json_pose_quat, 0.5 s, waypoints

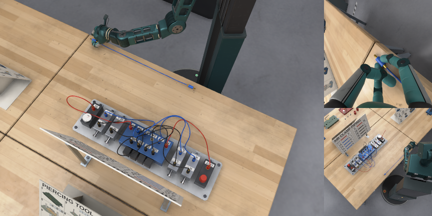R 577 -58 19, 58 -34 -74, -64 38 -67, 22, tips 0 30 106, 13 8 152, -11 7 152. Base. Camera 272 968 1233, -4 -44 -90, -100 4 2
{"arm": {"position": [0.577, -0.058, 0.019], "rotation": [0.178, -0.461, 0.812, -0.311], "gripper": 0.022, "thumb": [0.000, 0.030, 0.106], "index": [0.013, 0.008, 0.152], "middle": [-0.011, 0.007, 0.152]}, "base": [0.000, 0.000, 0.000]}

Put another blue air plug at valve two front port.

{"arm": {"position": [0.577, -0.058, 0.021], "gripper": 0.007, "thumb": [0.000, 0.029, 0.105], "index": [0.006, 0.005, 0.150], "middle": [-0.002, 0.003, 0.147]}, "base": [0.000, 0.000, 0.001]}
